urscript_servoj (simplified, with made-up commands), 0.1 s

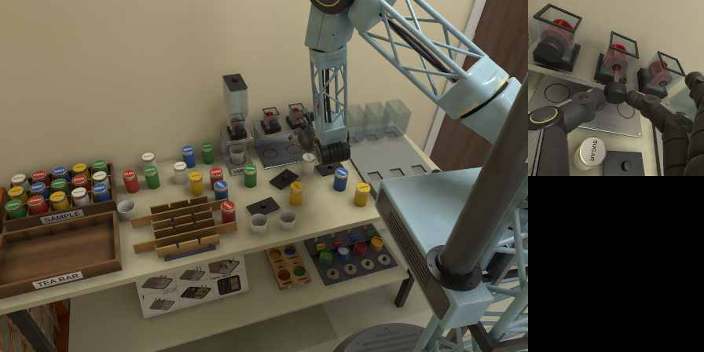R joints -41 57 -9 128 34 -67 78, 690 233 167, 92 -2 -38, 12 -93 34, 24, tips 0 -26 175, 30 95 176, 0 22 177, -30 94 176. Torso joints 609. Base. Camera -402 600 962, 73 -15 -66, -19 -98 1
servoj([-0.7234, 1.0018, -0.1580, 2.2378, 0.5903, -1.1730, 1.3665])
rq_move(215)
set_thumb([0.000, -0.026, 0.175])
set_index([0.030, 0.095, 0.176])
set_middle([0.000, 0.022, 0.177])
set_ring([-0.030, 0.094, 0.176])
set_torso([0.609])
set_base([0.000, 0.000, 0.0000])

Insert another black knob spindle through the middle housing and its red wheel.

servoj([-0.7207, 1.0014, -0.1592, 2.2318, 0.5879, -1.1675, 1.3635])
rq_move(240)
set_thumb([0.000, -0.016, 0.172])
set_index([0.030, 0.094, 0.176])
set_middle([0.000, 0.008, 0.173])
set_base([0.000, 0.000, -0.0001])
